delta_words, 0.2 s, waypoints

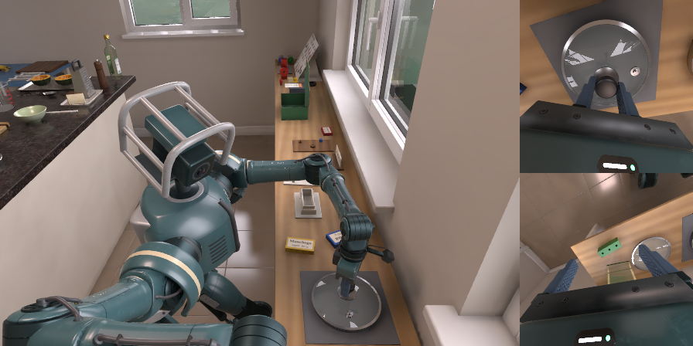R -16 581 217, 0 100 0, 22 0 98, 110. L 210 779 634, 0 100 0, -47 0 -88, 37. Base. Camera 859, -2 54 84, 100 4 0

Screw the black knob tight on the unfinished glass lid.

R right 0 L left 1 down 2 near 1 tipaway 1 ccw 15 open 14 B500500500
